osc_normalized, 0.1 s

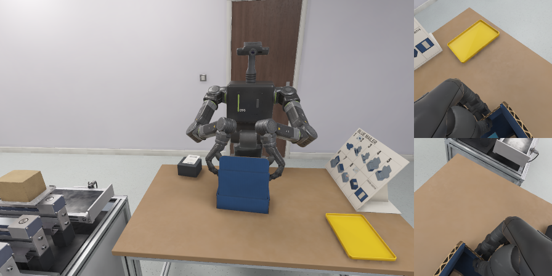R 567 -116 180, 21 36 -91, 13 -93 -34, 0, tips 16 36 124, 22 50 126, 4 50 125, -12 50 120, -27 85 109. L 565 109 180, 21 -36 -91, -13 -93 34, 0, tips 16 -39 124, 21 -54 126, 4 -54 124, -12 -54 121, -27 -86 109. Base. Camera 1474 30 727, -91 -20 -37, -20 98 -3

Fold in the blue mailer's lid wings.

[-0.001, 0.008, -0.002, 0.007, 0.001, -0.022, 1.00, 0.000, 0.000, 0.000, 0.000, 0.000, 0.000, 0.000, 0.000, 0.000, 0.000, 0.000, 0.000, 0.000, 0.000, 0.000, -0.001, -0.010, -0.001, -0.015, 0.004, 0.029, 1.00, 0.000, 0.000, 0.000, 0.000, 0.000, 0.000, 0.000, 0.000, 0.000, 0.000, 0.000, 0.000, 0.000, 0.000, 0.000, 0.000, 0.000, 0.000]
